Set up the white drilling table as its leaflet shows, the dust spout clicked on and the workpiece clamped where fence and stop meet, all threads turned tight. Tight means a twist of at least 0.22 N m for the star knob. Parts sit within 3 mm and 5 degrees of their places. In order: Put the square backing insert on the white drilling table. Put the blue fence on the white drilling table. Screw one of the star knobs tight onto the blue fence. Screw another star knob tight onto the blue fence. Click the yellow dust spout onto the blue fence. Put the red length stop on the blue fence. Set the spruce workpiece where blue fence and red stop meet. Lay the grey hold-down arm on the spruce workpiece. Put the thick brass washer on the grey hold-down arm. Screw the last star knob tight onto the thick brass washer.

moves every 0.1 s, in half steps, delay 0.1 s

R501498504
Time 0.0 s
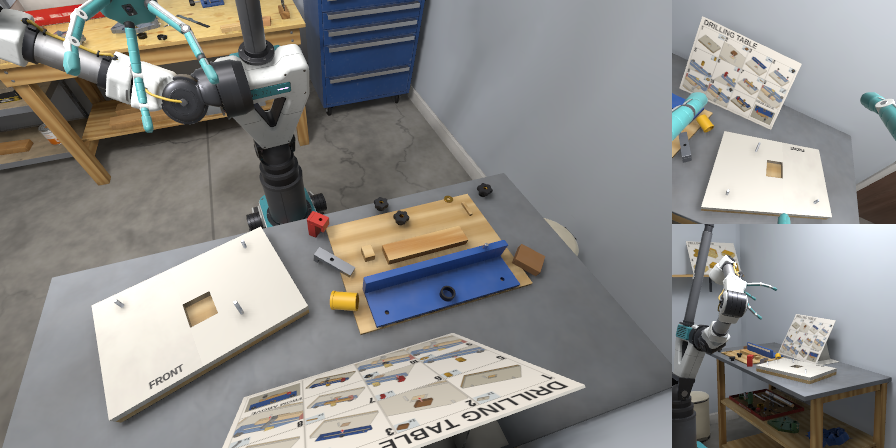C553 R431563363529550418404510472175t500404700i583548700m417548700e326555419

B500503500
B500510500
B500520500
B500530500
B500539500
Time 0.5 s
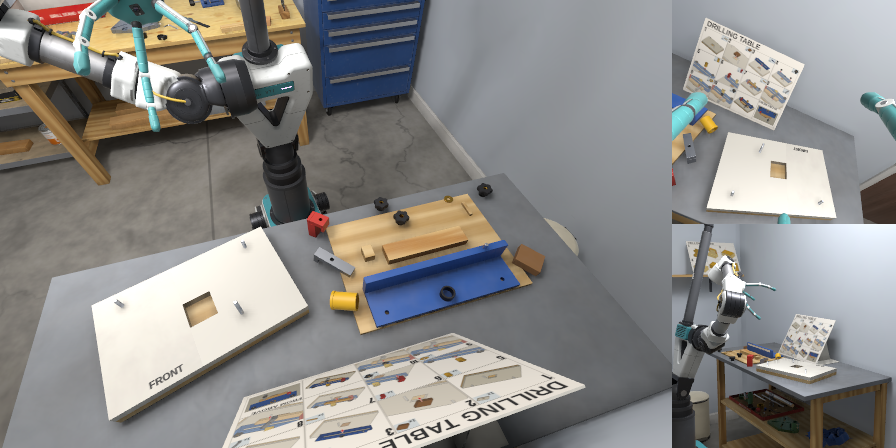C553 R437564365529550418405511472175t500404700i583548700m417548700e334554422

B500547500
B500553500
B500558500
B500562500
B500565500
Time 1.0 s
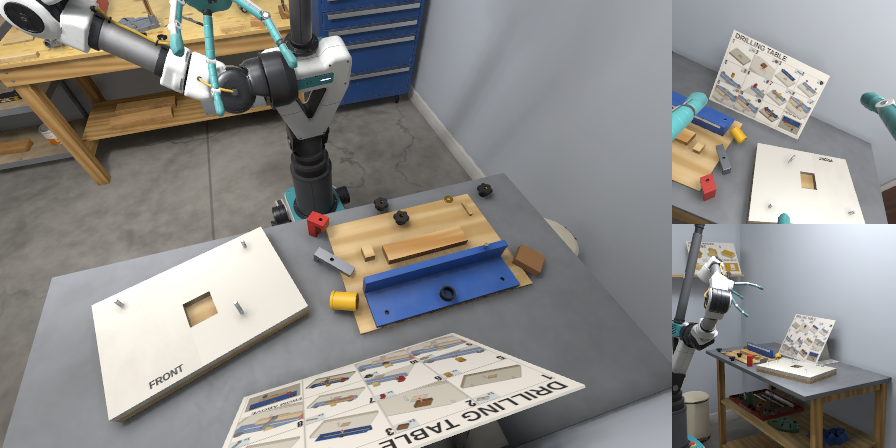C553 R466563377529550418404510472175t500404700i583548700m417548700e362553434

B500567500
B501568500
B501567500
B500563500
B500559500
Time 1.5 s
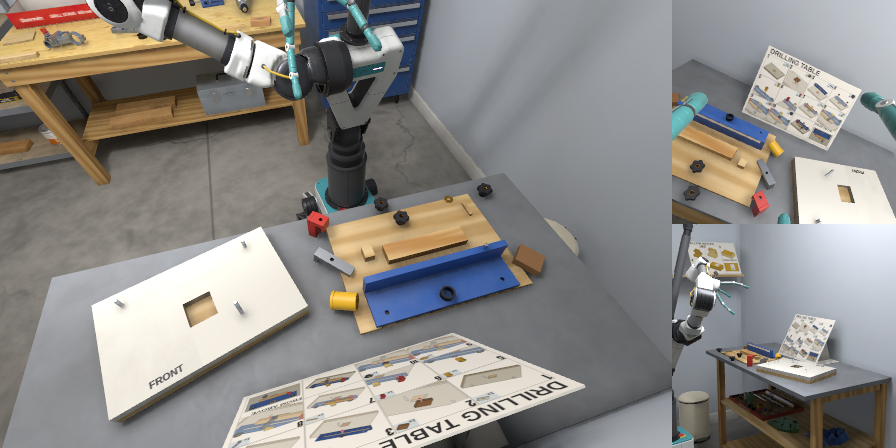C553 R497563389529550418404510472175t500404700i583548700m417548700e389554444

B500553500
B500546500
B500539500
R496498501 B500530500
B500521500
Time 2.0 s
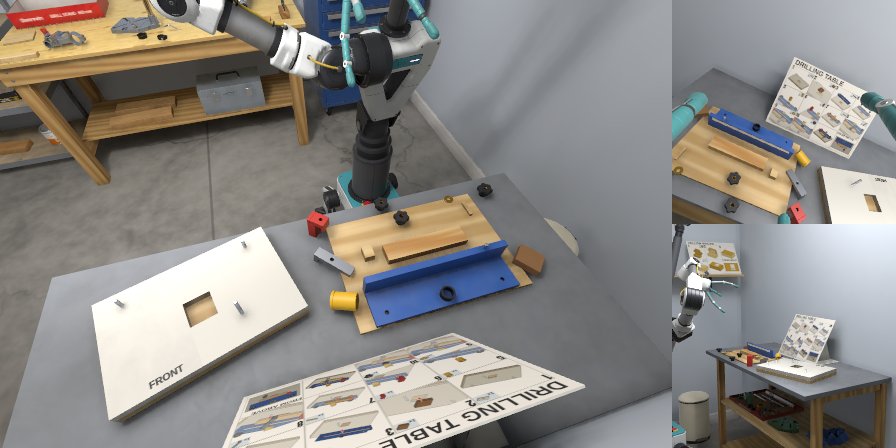C553 R521563399529549418404510472175t500404700i583548700m417548700e414556453

B500511500
hold
hold
hold
hold
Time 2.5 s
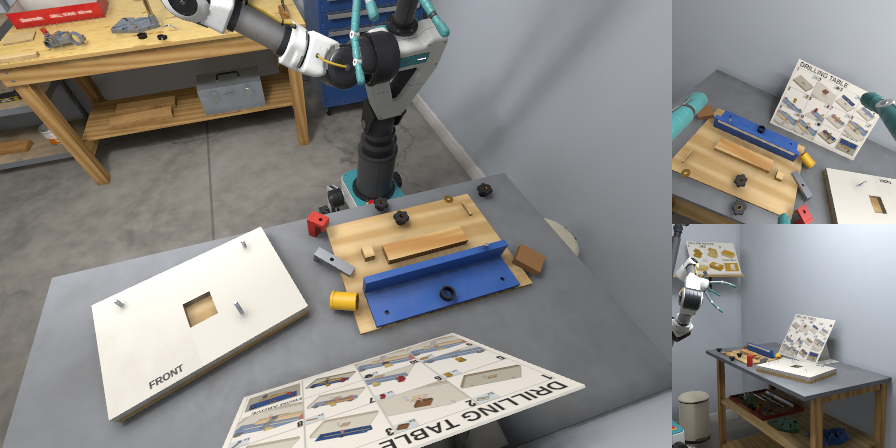C553 R524563400529550418404510472175t500404700i583548700m417548700e419556455

hold
hold
hold
hold
hold
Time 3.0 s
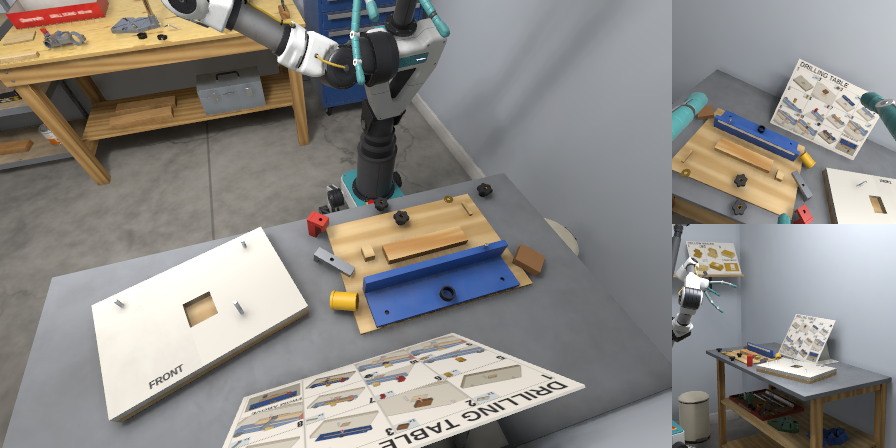C553 R525563400529550418404510472175t500404700i583548700m417548700e420555456

hold
R501498502
R496496499501502498500
R490494493504502493500
R481490485506504486500e480536489
R472488477507506481500e476546488
R466488470510508478500e471554488
R460490464513508473500e469566480
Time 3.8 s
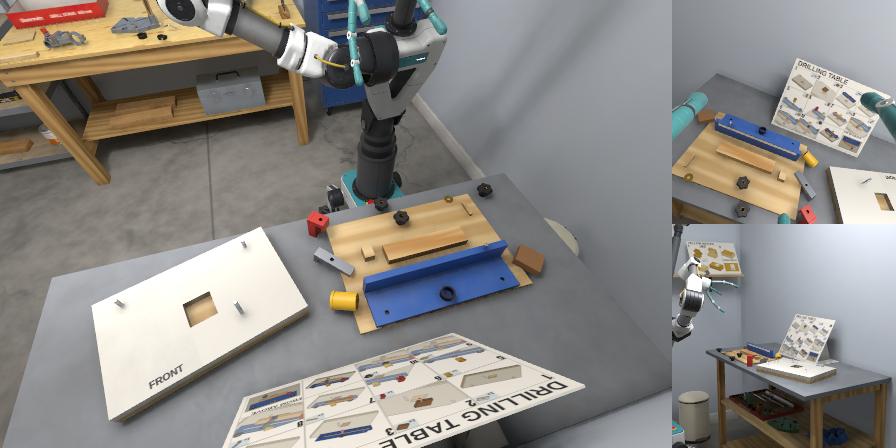C553 R521562397531550419405519475175t500404700i583548700m417548700e417561455

R454492455516508468500e469576474
R449496448517508466500e470584467
R449502440520508463500e472592460
R451510433524508462500e476598453
R455520426528506459500e483606442
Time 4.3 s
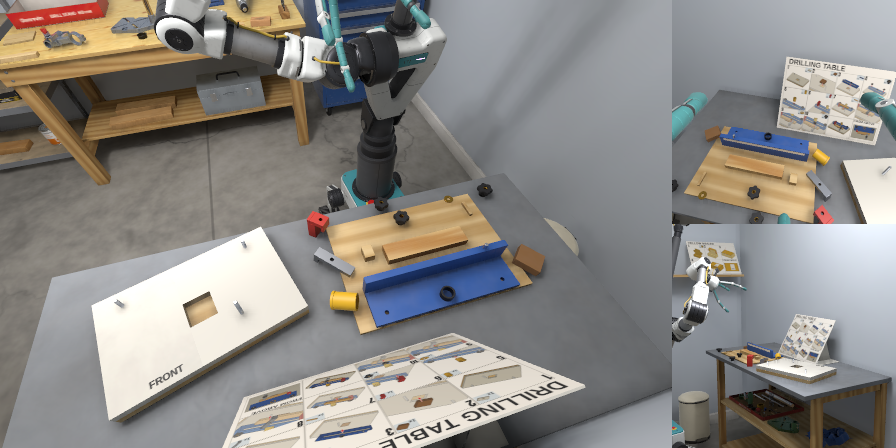C553 R511562386539552424411544484175t500404700i583548700m417548700e411577449

R464530419529504458500e491612432
R477540415532500459500e500612423
R495548410532498461500e513608411
R517556408536494465500e526606403
R540564407537492468500e542598388
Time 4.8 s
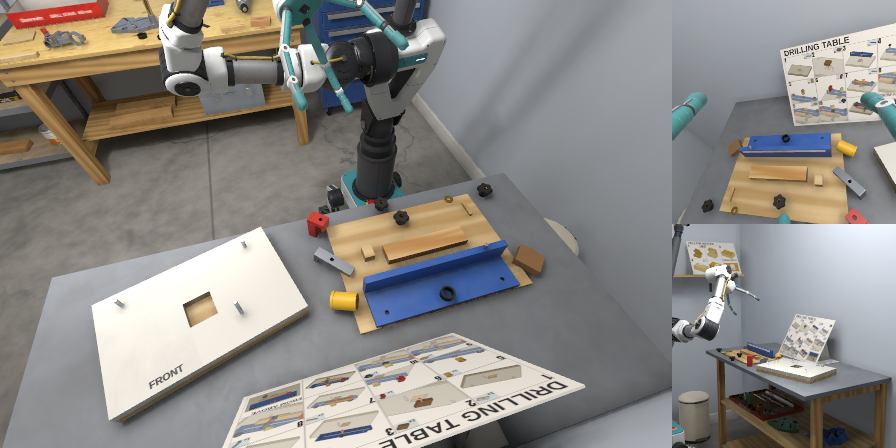C553 R506569371553554434427568497175t500404700i583548700m417548700e410594438

R565570410538488472500e557594381
R594572416538486479500e576582369
R621572421537482483500e585562377
R642570436535480490500e590542388
R659570452532478497500e598524394
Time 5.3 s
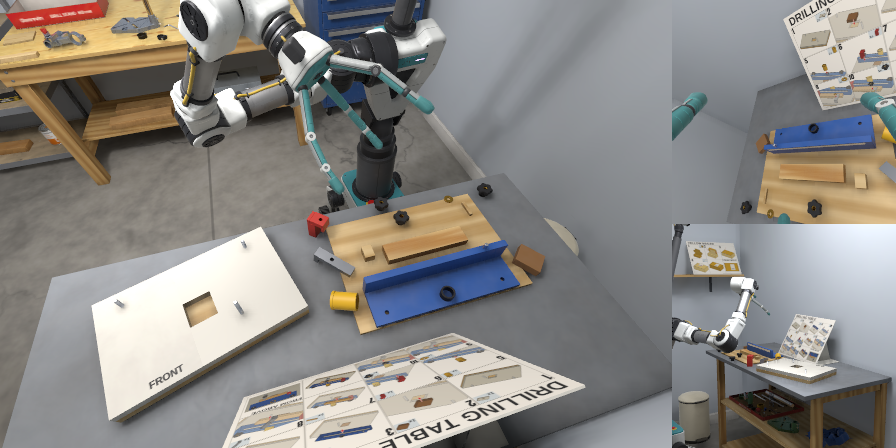C553 R523586352570558458442580513175t500404700i583548700m417548700e427613408

R673570466528478504500e608510398
R682570480524478512500e616494404
R684566496520478517500e618480413
R681564507515480523500e621466423
R674562518512482526500e624454433
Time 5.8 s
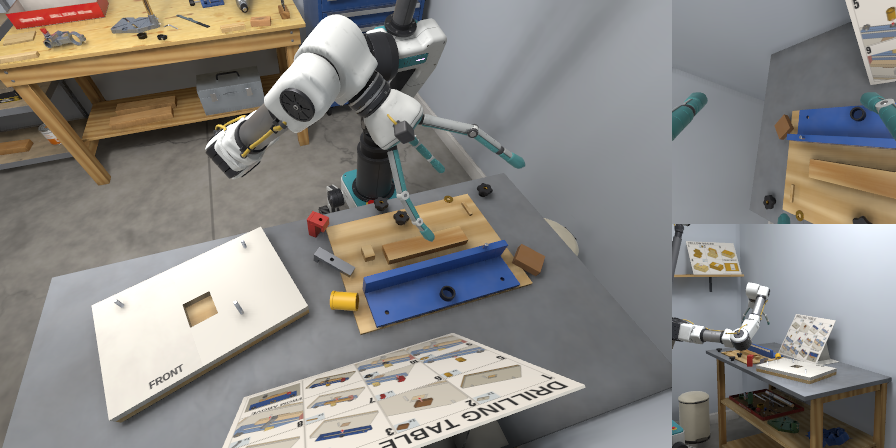C553 R559601347571568483434573518175t500404700i583548700m417548700e452611387

R662562526506484529500e623446443
R648560530501486533500e618438455
R632558530496488535500e613432467
R614554527491492534500e608430477
R597550524487494535500e602430487
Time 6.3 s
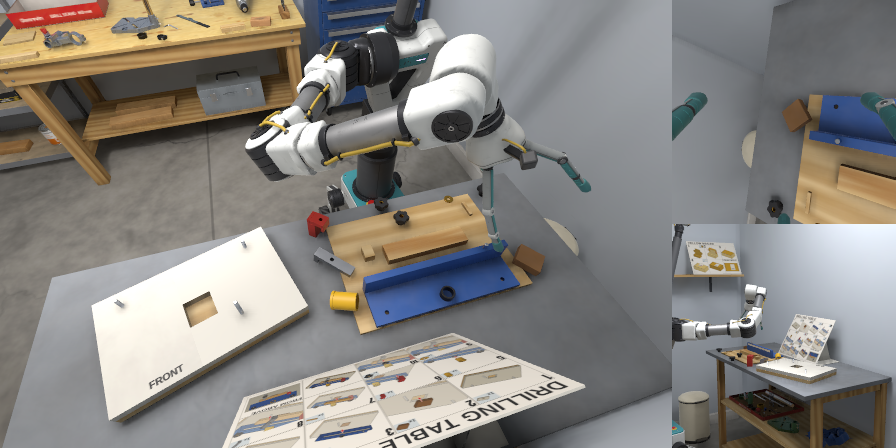C553 R590616352555583493418555512175t500404700i583548700m417548700e478597377

R578544519487498533500e592434494
R564540513484498532500e584436501
R550534506483500528500e574440505
R540528503484500525500e565450508
R531520499485502521500e559454510
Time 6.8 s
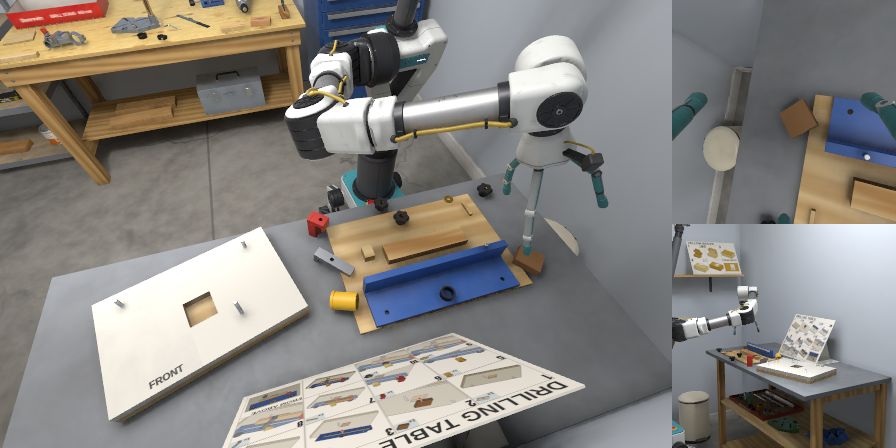C553 R604626354535593485407536506175t500404700i583548700m417548700e496583377

R522516498487502518500e546464509
R516510497488502516500e540470509
R512506499491502511500e525480507
R508502500
R504500501497500503500
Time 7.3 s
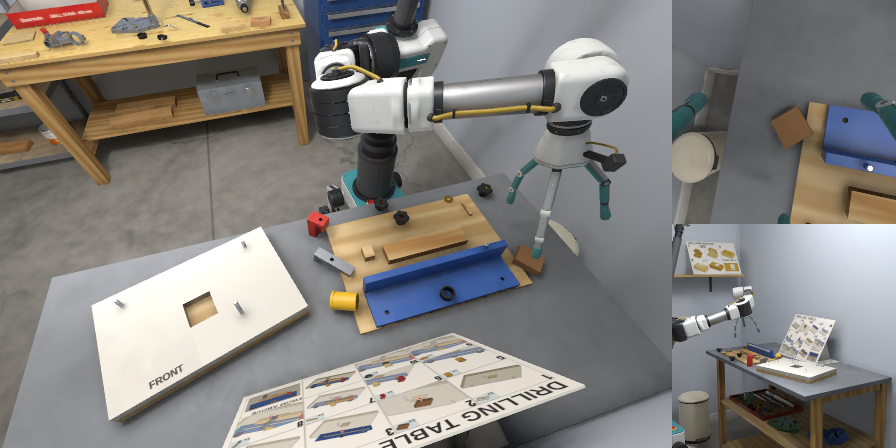C553 R607629353524594477403525505175t500404700i583548700m417548700e503577379

hold
R501498502
hold
hold
hold
hold
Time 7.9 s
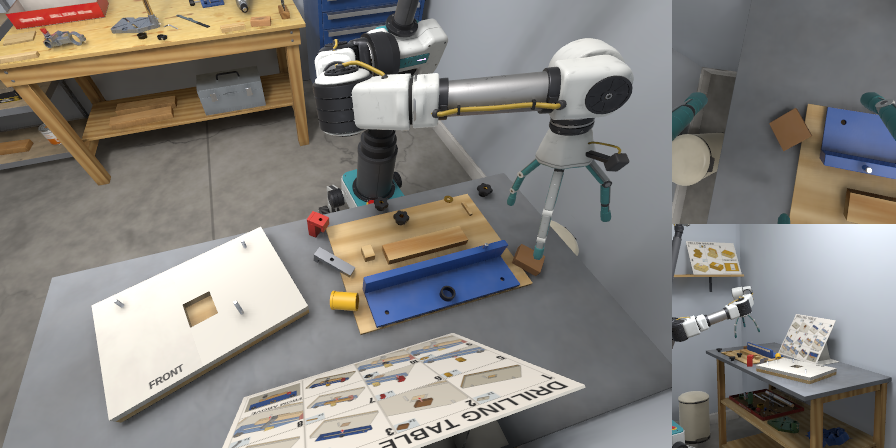C553 R607630353522594476403524505175t500404700i583548700m417548700e504576379

R502496506
hold
R504496505
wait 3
R504496501501502502500t500502500i498499500m502499500
R508498498503506503500t500508500i493496500m507496500
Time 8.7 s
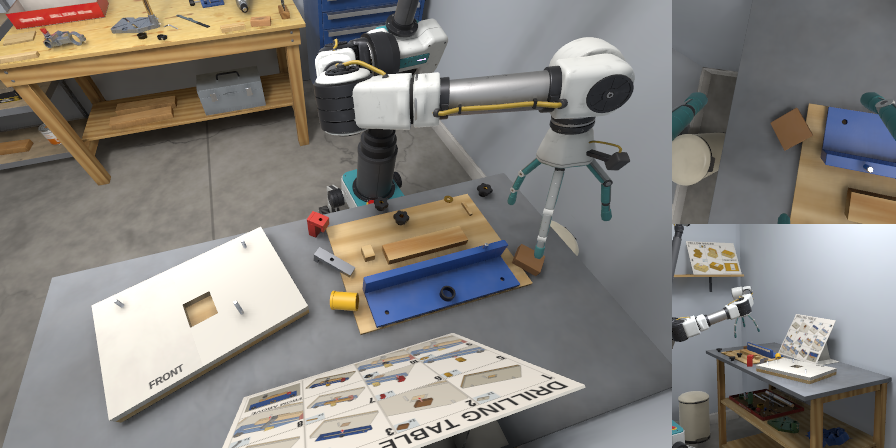C553 R608629353522594476403524505175t500404700i583548700m417548700e504576379

R512502492507514508500t500512500i490494500m510494500
R514510490512520511500t500511500i490495500m510495500
R516522491514528513500t500511500i491495500m509495500
R514534492515534514500t500511500i491495500m509495500
R511542495515538516500t500511500i491494500m509494500
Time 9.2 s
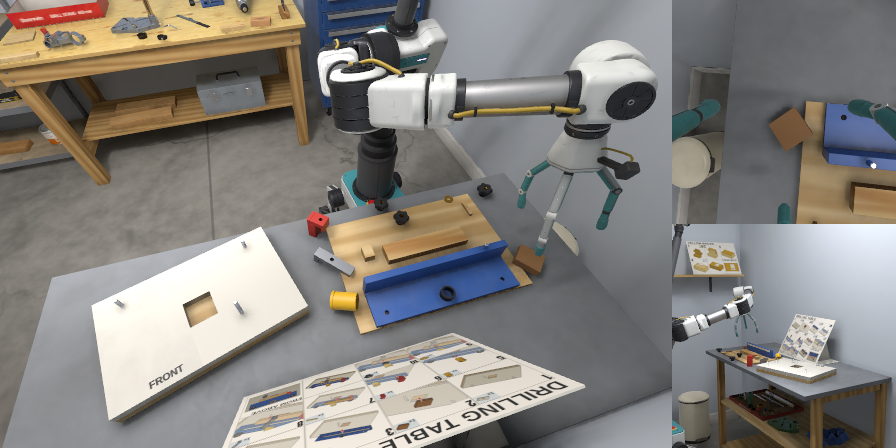C553 R609631351515597480403518516147t500420700i569540700m431540700e512576380

R510546497516538518500t500511500i491494500m509494500
R510548497514540519500t500511500i490494500m510494500
R510550497512540519500t500511500i490495500m510495500
R508552498510536520500t500511500i490495500m510495500
R506556498509530518500t500511500i490494500m510494500
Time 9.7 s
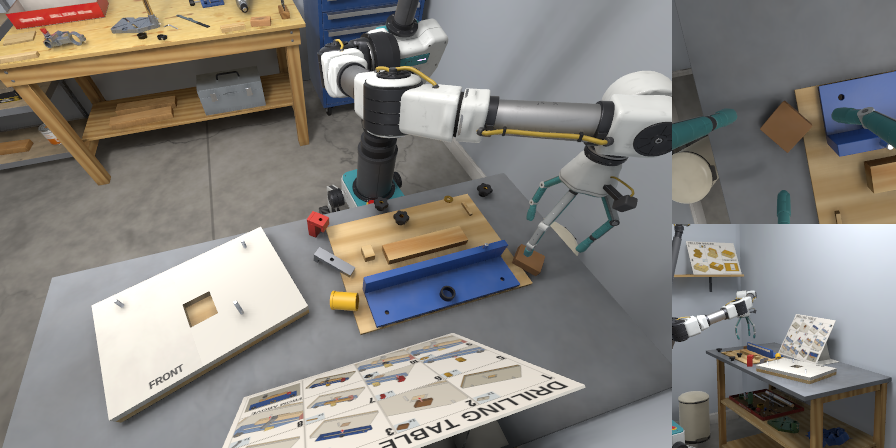C553 R610642350496599490411501546106t500441700i552530700m448530700e529581382

R501556498506522513500t500511500i490494500m510494500
R498558499503514510500t500502500i498499500m502499500
R496550499t500507499i492496499m508496499
R496544501t500503500i496498500m504498500
R496530501t500504500i495497500m505497500
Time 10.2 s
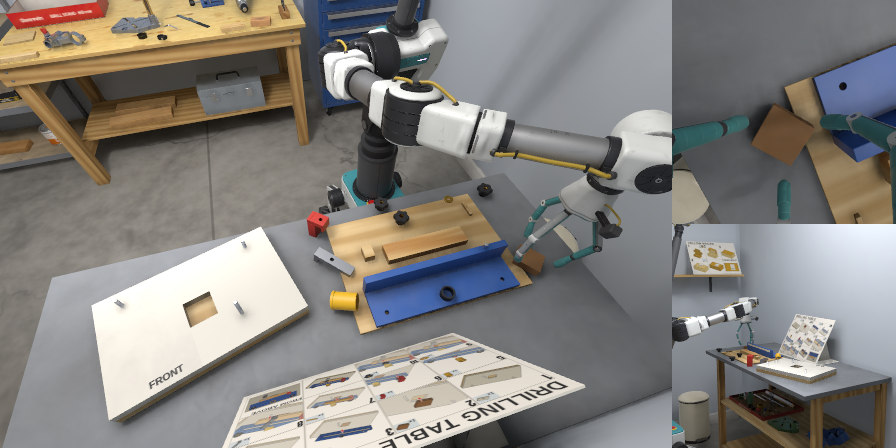C553 R610654350487599495418492557079t500454699i540523699m460523699e534587383

R496518501500500500500t500500501i501500500m499500500
Rt500499500i501500500m499500500
Rt500499500
hold
R501498504t500506500i495497500m505497500
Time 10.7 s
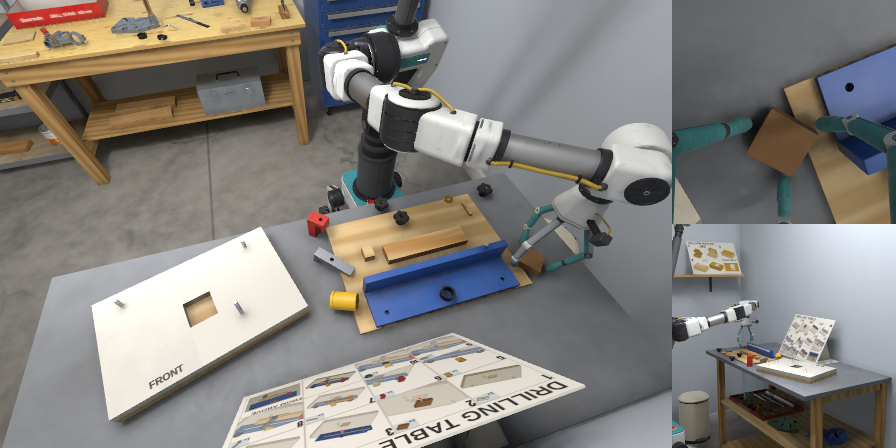C553 R609658349487599495418492557077t500455700i539522699m461522699e534588382

Rt500512500i490494500m510494500
Rt500512500i490494500m510494500
Rt500503499i496498499m504498499
Rt500504498i491496498m509496498
Rt500507498i485493497m515493497
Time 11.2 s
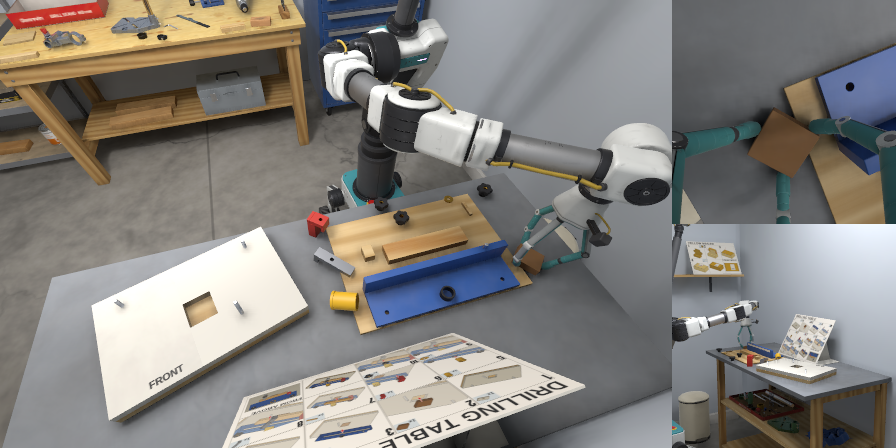C553 R609658350487599495418492557060t500465699i533518699m467518699e534588382

Rm515494497
Rt500507499i485494497
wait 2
R501484502t500506499m515495497
R497468503i485495497
R484438501496504495500
R462414499493508492500
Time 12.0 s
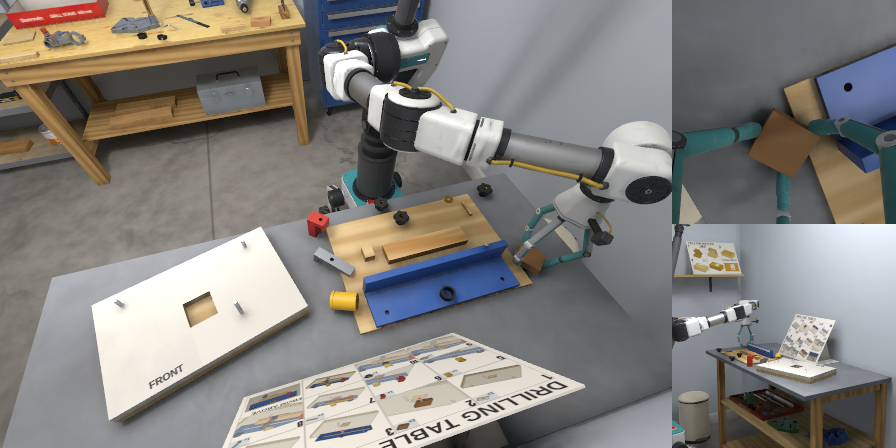C553 R609655350487599495418492557058t500467699i532517699m468517699e532586382

R433398492489516484500
R409394489485522477500
R392400488482532474500
R382408487481538472500i484496497m516496497e333458499
R373428485481542472500e329476506
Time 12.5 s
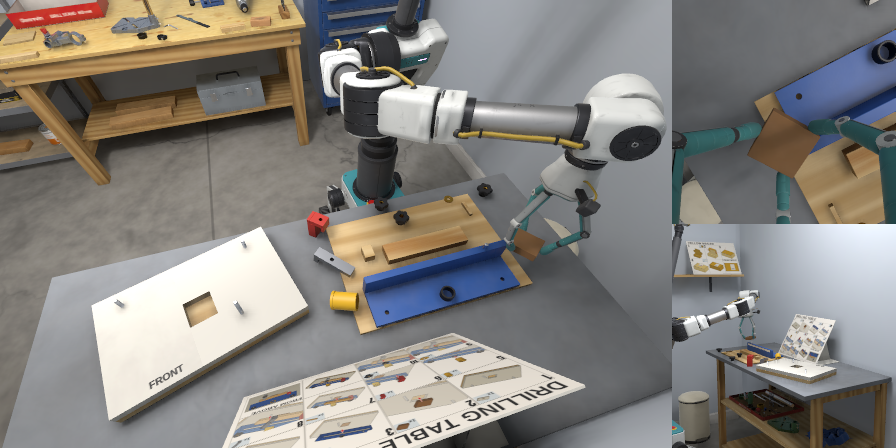C553 R594635346500599486428510568058t500467699i532517699m468517699e505576380

R364448483481544472500e323490516
R357470481484546473500t500505499
R353484481484546475500m515496497
R352492479488546481500
R352498479492546486500m516496497
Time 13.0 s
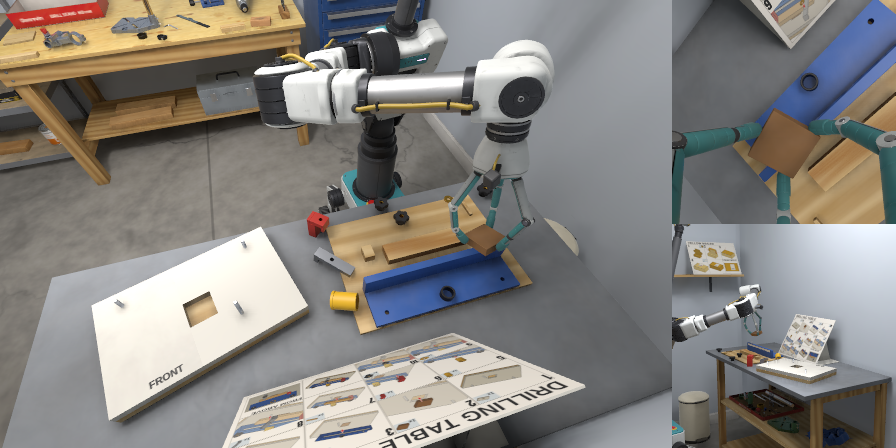C553 R565627341512595471457532585058t500467698i532518699m468518699e469576385

R352498477497546490500
R349498475500546492500e393528546
R349496475502548493500t500504500i485496497e403526551
R349496475503548495500e411526551
R351498475501546498500i484496497e421528550
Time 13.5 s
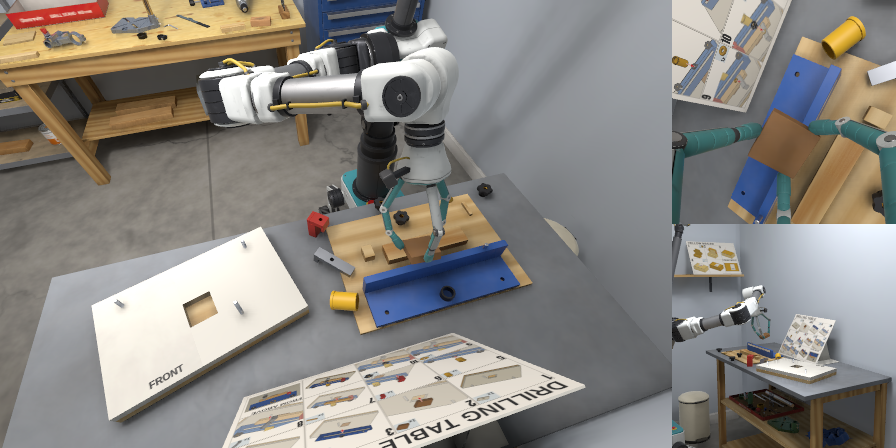C553 R536626335510593465487536592058t500467699i532518699m468518699e449581393

R353498474501546498500e427532549
R351498475501548496500e433532549
R348496473501548496500m516496497e437530550
R349496475501548496500t500503499e444526550
R351496475503546495500
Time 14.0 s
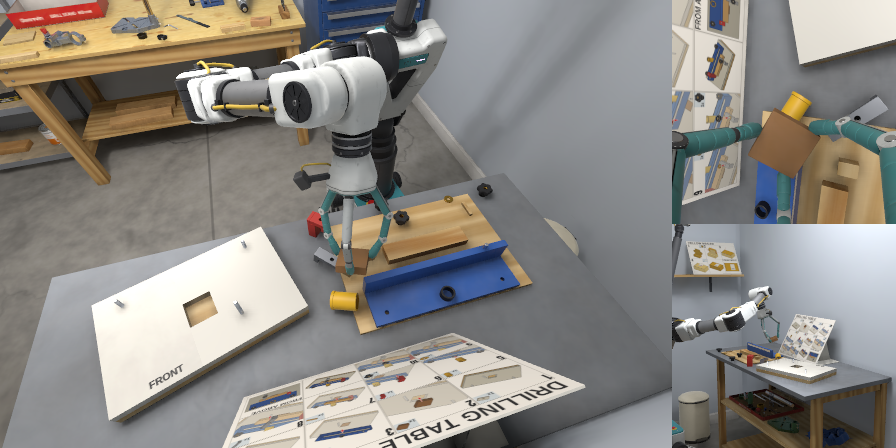C553 R504627329502594465520534592058t500467699i532518699m468518699e434587404

R352498472507548496500
R352496470511548495500m516497497
R349496469517548493500i484497497
R347496470522548491500
R349504469526548490500
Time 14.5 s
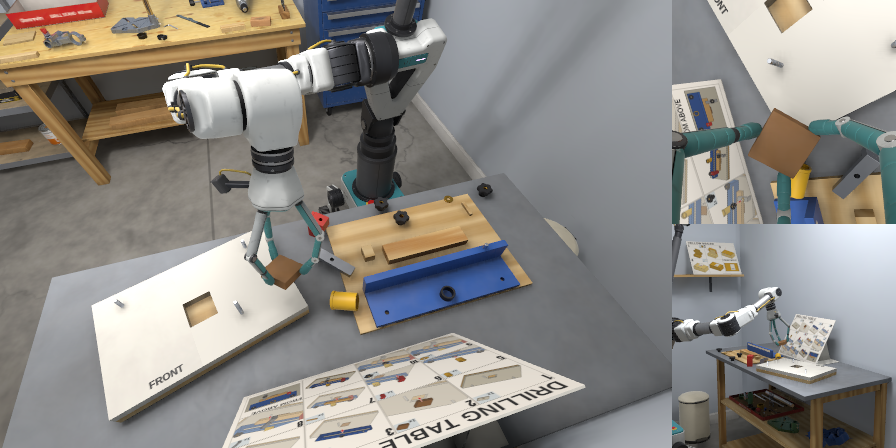C553 R469627323495596473554525580058t500467699i532518699m468518699e426591410

R354514470526546488500
R365534473526544488500e526494474
R374554474526540490500t500502500e530494466
R394574479523534493500
R416582483517524495500
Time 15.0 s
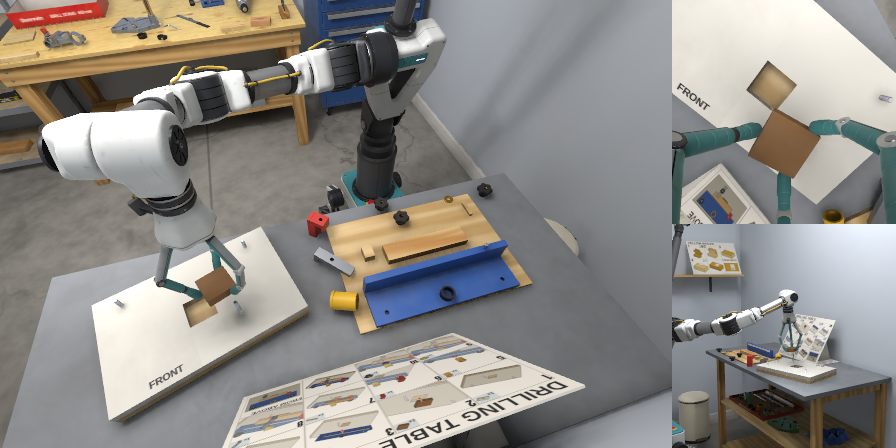C553 R440634317499600495578504562058t500467699i532518699m468518699e431590405

R445572491512516497500
R470552496
R488530501
hold
hold
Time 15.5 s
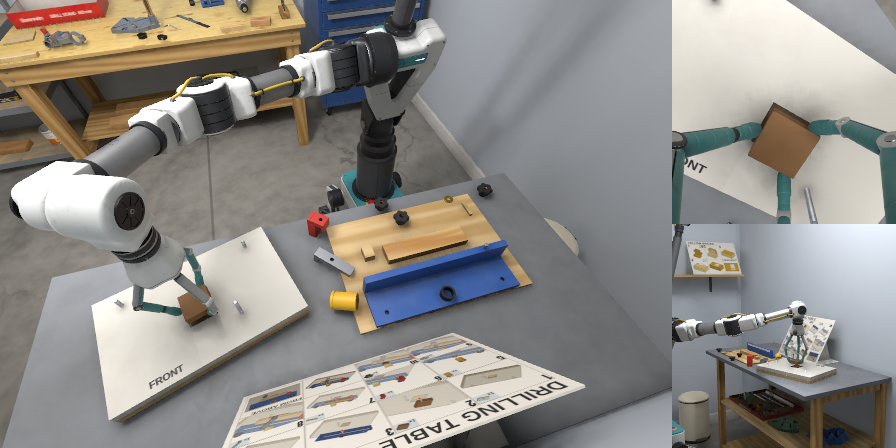C553 R430646316501600502584498554058t500467699i532518699m468518699e433593403

hold
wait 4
R504494505
hold
hold
hold
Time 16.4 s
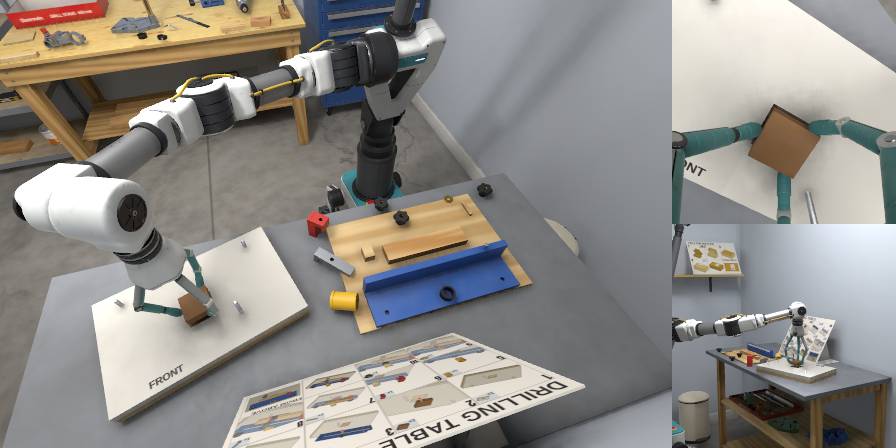C553 R430647316501600502584499554058t500467699i532518699m468518699e432593403

hold
R501500504504500499500
R499506502506500500500
R501510502506500500500
R501512502504500501500
R501508504
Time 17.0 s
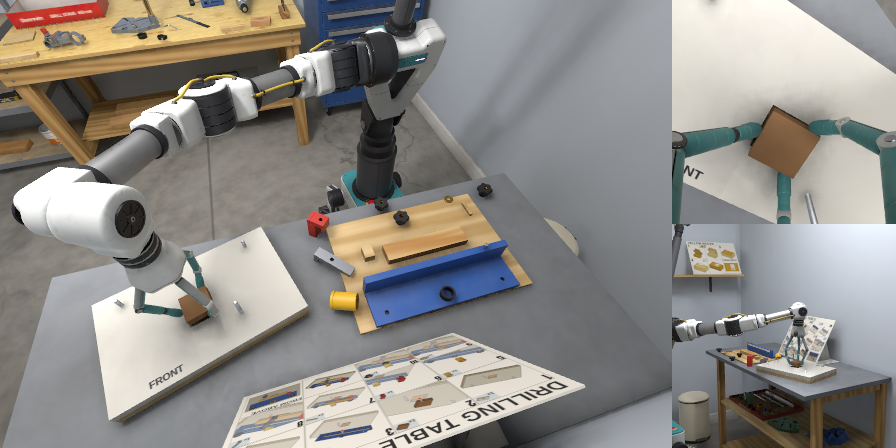C553 R430648316501600504584497554058t500467699i532518699m468518699e434593402

R501504502
R500500500
R499498498
R501498498
R501498498
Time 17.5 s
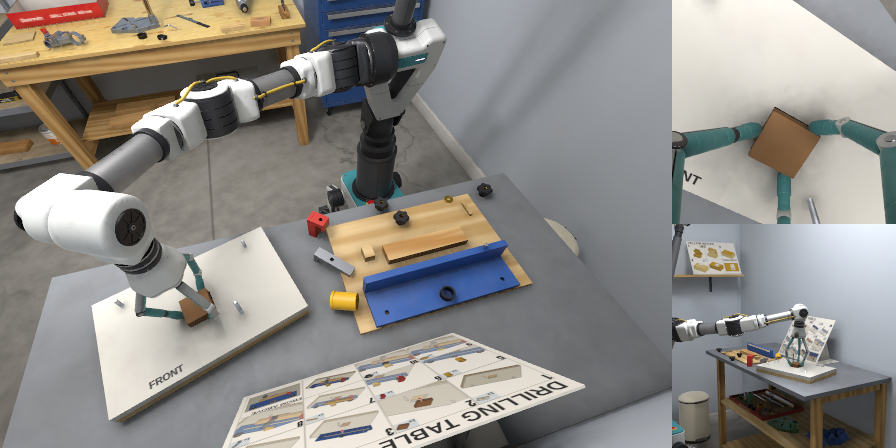C553 R430649315501600506584496554058t500467699i532519699m468518699e436593400

R500498500496500501500m517496496
R501500502494500502500m518495496
R502500506492500502500i482496496m517495496
R503502510492500500500m515495497
R503502510m515496497
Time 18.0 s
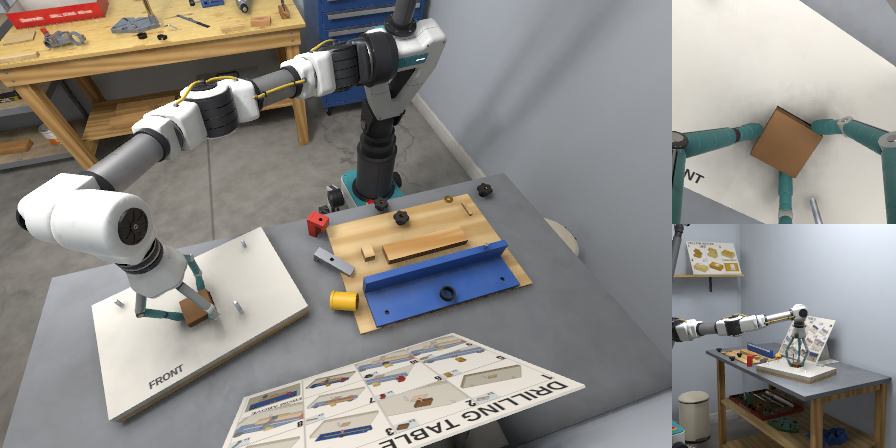C553 R430650315500600503584499555058t500468699i534520699m470519699e433594402

R503500512
R503498510498500501500
hold
hold
hold
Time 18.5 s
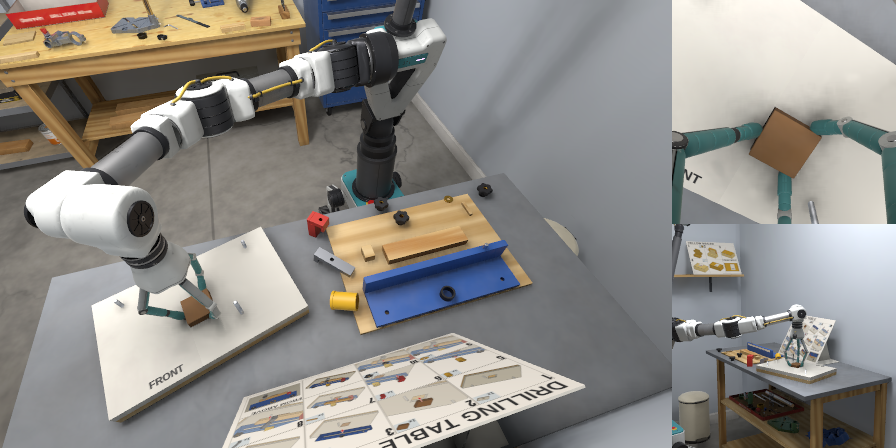C553 R430650316500600500584500555058t500467699i533519699m469519699e431595405

Rt500501500i487497498m512497498
Ri496499500m504499500
Rt500499500i501500500m500501500
Rt500499500i501501500m499501500
Rt500498500i502501500m499501500
Rt500497500i502502500m499501500
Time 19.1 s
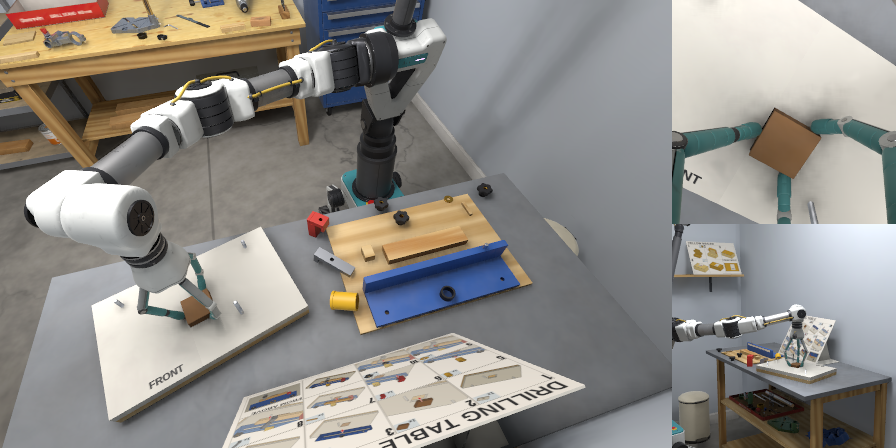C553 R430650316500600500584500555062t500466699i534520699m467519699e431595405

Rt500492500i504503500m496503500
Ri503502500m496502500
Rt500495500i501500500
hold
hold
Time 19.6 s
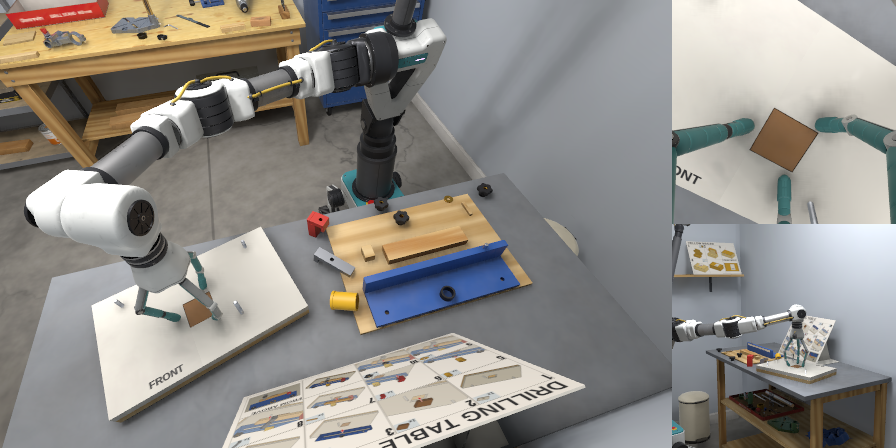C553 R430650316500600500584500555073t500457699i537522699m463522699e431595405

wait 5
R503492503t500505500i495497500m505497500
R501488504t500511500i491494500m509494500
Rt500511500i490494500m510494500
R501490504t500511500i490494500m510494500
Rt500511500i490494500m510494500
Rt500501500i498499500m502499500
